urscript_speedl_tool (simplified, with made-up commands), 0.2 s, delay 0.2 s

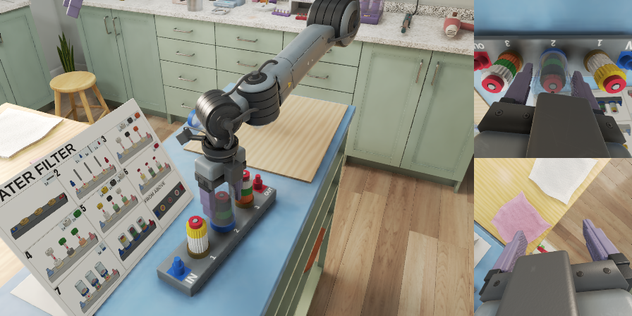R -470 286 1139, -44 88 -20, -42 0 91, 94. L -36 542 607, 0 100 1, -69 0 -72, 64. Base. Camera 638, -1 58 82, 100 1 0

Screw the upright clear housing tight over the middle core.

right: speedl(in_tool([0.000, 0.000, 0.000, 0.00, 0.00, 0.00]), a=5)
right: rq_move(0)
left: speedl(in_tool([0.000, 0.000, 0.000, 0.02, 0.03, -2.04]), a=5)
left: rq_move(81)
set_base([0.000, 0.000, 0.00])
